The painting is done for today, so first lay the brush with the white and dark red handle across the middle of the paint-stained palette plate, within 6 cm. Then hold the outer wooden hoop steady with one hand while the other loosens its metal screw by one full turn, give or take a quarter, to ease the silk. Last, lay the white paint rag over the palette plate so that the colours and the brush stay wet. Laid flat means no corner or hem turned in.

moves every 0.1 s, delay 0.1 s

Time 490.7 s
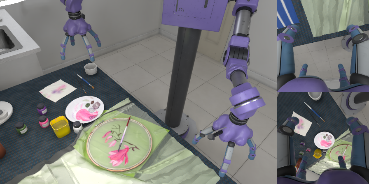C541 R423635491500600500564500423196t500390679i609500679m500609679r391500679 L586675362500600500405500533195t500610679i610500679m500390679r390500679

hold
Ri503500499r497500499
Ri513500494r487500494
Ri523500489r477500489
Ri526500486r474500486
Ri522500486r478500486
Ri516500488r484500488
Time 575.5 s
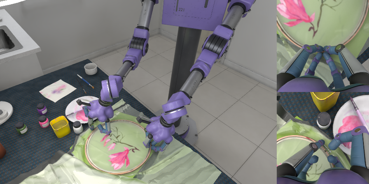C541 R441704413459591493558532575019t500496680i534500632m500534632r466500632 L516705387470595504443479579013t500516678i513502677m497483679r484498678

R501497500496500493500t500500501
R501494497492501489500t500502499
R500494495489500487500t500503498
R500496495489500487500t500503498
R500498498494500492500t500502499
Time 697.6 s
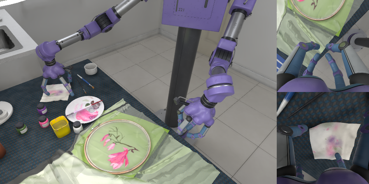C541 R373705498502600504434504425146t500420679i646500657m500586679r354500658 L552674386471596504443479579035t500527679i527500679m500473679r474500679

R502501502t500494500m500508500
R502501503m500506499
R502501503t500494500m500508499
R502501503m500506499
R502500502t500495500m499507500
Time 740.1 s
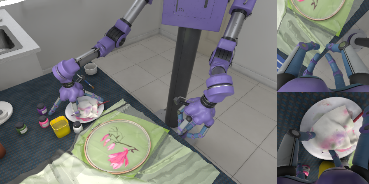C541 R413704447504600503532501405076t500452679i645500658m500547679r355500659 L552674386471596504443479579035t500527679i527500679m500473679r474500679

R500501500500504500500t500495500m500509500
R499501500500504500500m500509501
R499500500500504500500t500495500m500510501
R499500499500504500500m500509501
R499501499501504500500t500495500m500510501
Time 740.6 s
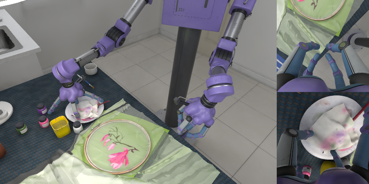C541 R413705447504600502527501404093t500444679i646500658m500557678r354500657 L552674386471596504443479579035t500527679i527500679m500473679r474500679

R499501500501504500500t500495500
R499501500500503500500t500493500m499508500
R499501500500503500500t500493500
R499501500500503500500t500491501m499507500
R500501500500503500500t500491501
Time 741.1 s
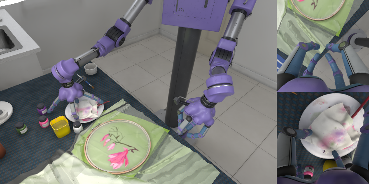C541 R412704447505600502520501402107t500439678i646500658m501565679r354500657 L552674386471596504443479579035t500527679i527500679m500473679r474500679

R499501500500503500500t500490500m499510500
R499502500500503500500t500490500
R499502500499503500500t500489500m498512500
R499502501499503500500
R499503501500503500500t500490501m497513501
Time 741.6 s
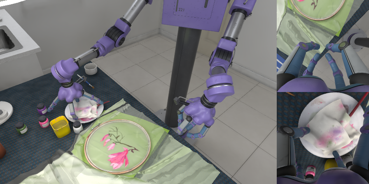C541 R412704446505600501515500401120t500430678i646500658m502569678r354500657 L552674386471596504443479579035t500527679i527500679m500473679r474500679

R499503501500502500500m497512501
R499503501500502500500t500490500m496514500
R498504501500503500500m496514500
R499504501t500490500m495516500
R499500501500501500500t500492500m495515500
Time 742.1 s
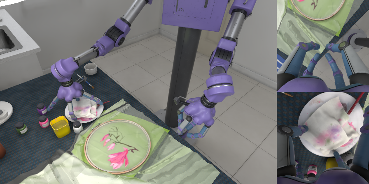C541 R412703446505600500510499401133t500422679i646500657m502575678r354500657 L552674386471596504443479579035t500527679i527500679m500473679r474500679

R499495502t500491500m495517500
R500488501
R501480499t500500499m500504500
R500476499t500511500i497500503m503485501r503500503
R500476499t500518500i493500506m503475500r507500506
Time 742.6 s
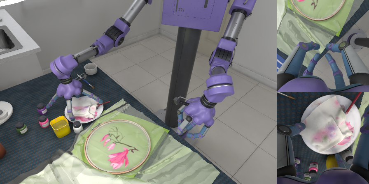C541 R412698446505600499509499400159t500413679i646500657m497591678r354500657 L552674386471596504443479579035t500527679i527500679m500473679r474500679

R502475499500502500500t500504500i501500500m502495500r500500499
R503473499500505500500t500496500m501501499r498500498
R504477501501510501500m500506500
R505484501501514501500t500498500
R507490502501516501500t500501500
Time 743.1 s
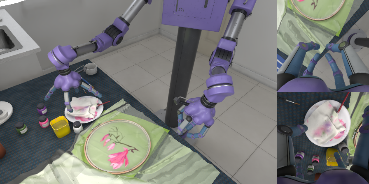C541 R413684446503600499502499400140t500420679i645500658m500579679r355500658 L552674386471596504443479579035t500527679i527500679m500473679r474500679

R506492502501516502500
R506494502501515502500
R505496502501513501500
R503497501500510501500
R502497501500507501500
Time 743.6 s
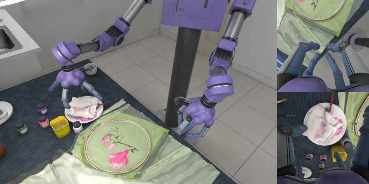C541 R416680447500600500473500404139t500421679i646500658m500579679r354500658 L552674386471596504443479579035t500527679i527500679m500473679r474500679

hold
hold
hold
R499504502500503499500t500511500m500488500
R497508504499507499500
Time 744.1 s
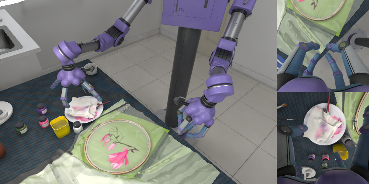C541 R416680447499600500467500405139t500421679i646500658m500579679r354500658 L552674386471596504443479579035t500527679i527500679m500473679r474500679

R495513506499510499500t500510500m500488500
R495516508499512499500m500499500
R495517509498514499500t500504500i499500501m500494500r501500501
R494516508498513500500t500504500i501500500r499500500
R495515507499510500500t500505500
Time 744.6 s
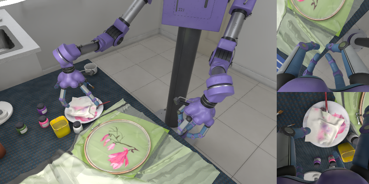C541 R414686451501600498450499413116t500433679i646500658m500568679r354500658 L552674386471596504443479579035t500527679i527500679m500473679r474500679

R497514504499507500500i499500500m500495499r501500501
R498513503499505500500t500509499i496500504m500488498r504500504
R499513502t500501500i501500499m500499500r500500499
R500512500t500499500i504500496m500503501
R500511500i503500497m500506501
